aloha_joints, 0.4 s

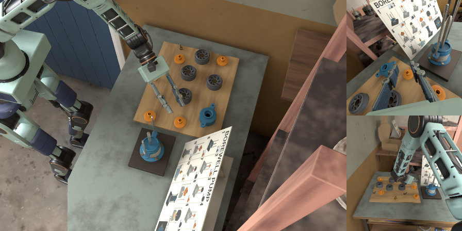R joints -21 51 5 107 -100 52 -25, 628 50 922, 63 -53 -57, -66 -75 -4, 40. Torso joints 416. Base. Camera 799 -537 2054, -13 43 -89, 97 25 -2
[-0.365, 0.887, 0.089, 1.865, -1.743, 0.905, -0.437, 0.29, 0.416, 0.000, 0.000, 0.000]

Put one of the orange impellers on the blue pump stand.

[-0.361, 0.890, 0.078, 1.873, -1.798, 0.872, -0.469, 0.29, 0.416, 0.000, 0.000, 0.000]
